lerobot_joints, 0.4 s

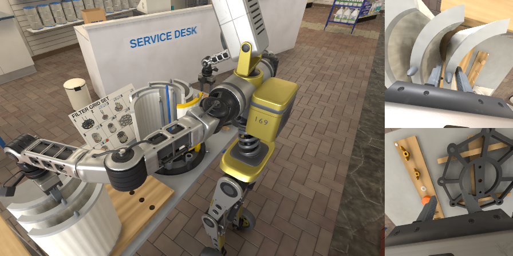R joints 88 55 -122 67 -77 60 -82, 486 -436 122, 0 0 -100, -100 -1 0, 60. L joints 108 85 -109 67 -88 89 72, 360 628 283, 0 0 -100, 100 0 0, 34. Torso joints 485. Base. Camera -227 696 887, 46 -62 -63, -81 -59 0
{"right_j1.pos": 88.2, "right_j2.pos": 54.6, "right_j3.pos": -121.5, "right_j4.pos": 66.6, "right_j5.pos": -76.5, "right_j6.pos": 59.7, "right_j7.pos": -81.7, "right_grip.pos": 55, "left_j1.pos": 107.7, "left_j2.pos": 85.3, "left_j3.pos": -109.1, "left_j4.pos": 67.1, "left_j5.pos": -88.2, "left_j6.pos": 89.2, "left_j7.pos": 71.6, "left_grip.pos": 31, "t1.pos": 484.9, "forward.pos": 0.0, "left.pos": 0.0, "turn_left.pos": 0.0}

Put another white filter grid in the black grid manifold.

{"right_j1.pos": 88.2, "right_j2.pos": 54.6, "right_j3.pos": -121.5, "right_j4.pos": 66.6, "right_j5.pos": -76.5, "right_j6.pos": 59.7, "right_j7.pos": -81.7, "right_grip.pos": 55, "left_j1.pos": 106.2, "left_j2.pos": 85.3, "left_j3.pos": -109.7, "left_j4.pos": 67.1, "left_j5.pos": -87.4, "left_j6.pos": 87.1, "left_j7.pos": 71.5, "left_grip.pos": 31, "t1.pos": 484.9, "forward.pos": -0.1, "left.pos": 0.0, "turn_left.pos": 0.0}
